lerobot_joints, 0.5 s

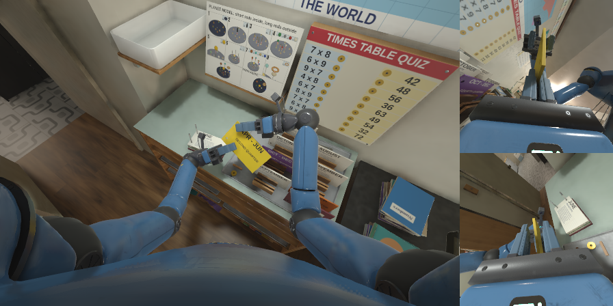R joints -2 18 102 66 -93 163, 546 2 279, 13 91 -39, 71 -36 -61, 28. L joints -1 13 58 -56 96 -61, 502 25 215, 6 -83 56, -70 36 61, 8. Torso joints 710. Base. Camera 99 6 821, 52 4 -85, 8 -100 0
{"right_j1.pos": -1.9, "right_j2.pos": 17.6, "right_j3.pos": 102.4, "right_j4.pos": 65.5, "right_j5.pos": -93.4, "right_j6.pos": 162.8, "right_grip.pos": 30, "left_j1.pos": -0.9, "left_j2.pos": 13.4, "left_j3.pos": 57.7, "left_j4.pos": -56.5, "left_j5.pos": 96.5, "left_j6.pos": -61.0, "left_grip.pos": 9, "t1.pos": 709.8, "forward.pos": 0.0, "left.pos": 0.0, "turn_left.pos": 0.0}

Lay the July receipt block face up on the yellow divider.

{"right_j1.pos": 8.3, "right_j2.pos": 22.3, "right_j3.pos": 96.2, "right_j4.pos": 62.3, "right_j5.pos": -102.5, "right_j6.pos": 149.5, "right_grip.pos": 26, "left_j1.pos": 7.4, "left_j2.pos": 10.5, "left_j3.pos": 60.0, "left_j4.pos": -59.6, "left_j5.pos": 90.2, "left_j6.pos": -50.8, "left_grip.pos": 0, "t1.pos": 709.8, "forward.pos": 0.2, "left.pos": 0.0, "turn_left.pos": 0.0}
